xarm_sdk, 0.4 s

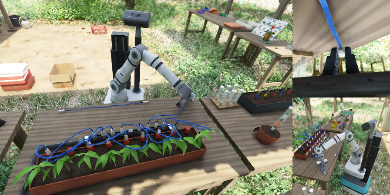R 253 551 31, -56 41 -71, -59 -81 0, 13. Base. Camera 1111 208 726, -77 3 -64, -2 100 6
arm.set_servo_cartesian([253.4, 551.2, 30.6, -179.6, 44.5, -35.8])
arm.set_gripper_position(98)
base.move(0.0, 0.0, 0.0)

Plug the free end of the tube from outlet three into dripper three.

arm.set_servo_cartesian([282.1, 524.0, 94.3, -177.6, 37.0, -33.0])
arm.set_gripper_position(1)
